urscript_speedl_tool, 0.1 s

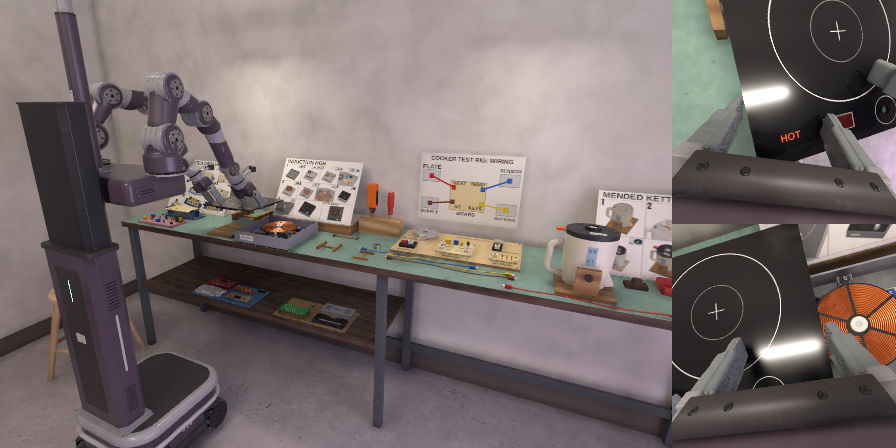R -379 425 1717, 25 79 56, 88 5 -47, 94. L -560 431 1773, 47 86 20, 66 -19 -73, 94. Base. Camera 575, 0 29 96, 100 1 0

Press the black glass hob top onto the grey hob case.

speedl(in_tool([0.000, 0.000, 0.000, 0.00, 0.00, 0.00]), a=5) # right
rq_move(1) # right
speedl(in_tool([0.000, 0.000, 0.000, 0.00, 0.00, 0.00]), a=5) # left
rq_move(0) # left
set_base([-0.002, -0.029, 0.00])
